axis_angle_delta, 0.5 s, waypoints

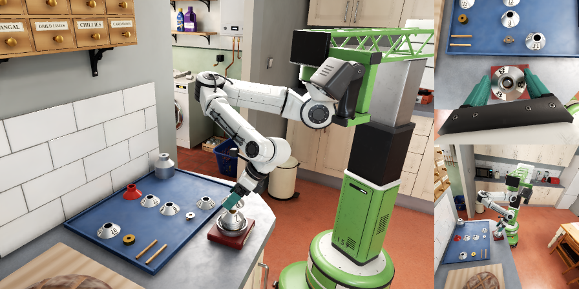R 661 -4 140, 36 -41 -84, -75 -66 0, 72. Base. Camera 1120 692 689, -46 -79 -40, -87 50 1

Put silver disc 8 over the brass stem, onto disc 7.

position: 0.0 0.0 -4.4; gripper: 6.7
base: 0.0 0.0 0.0
